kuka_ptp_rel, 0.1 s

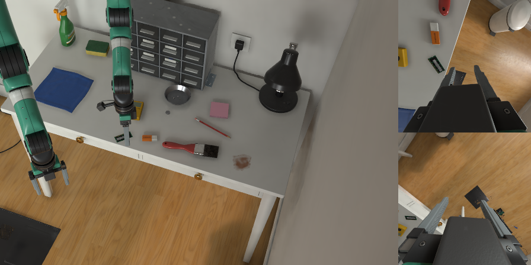R joints 0 45 10 0 -55 0, 411 -201 198, 0 0 -100, 0 -100 0, 80. L joints -20 1 60 -1 -50 94, 262 105 111, 19 -6 -98, 94 -28 20, 46. Torso joints 637. Base. Camera 1319 -216 1619, -52 31 -80, 43 90 7

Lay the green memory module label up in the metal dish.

R: PTP_REL {A1 -0.01, A2 0.04, A3 -0.12, A4 0.01, A5 0.07, A6 0.01}
L: PTP_REL {A1 -0.57, A2 -0.74, A3 -1.02, A4 0.42, A5 -0.17, A6 4.33}
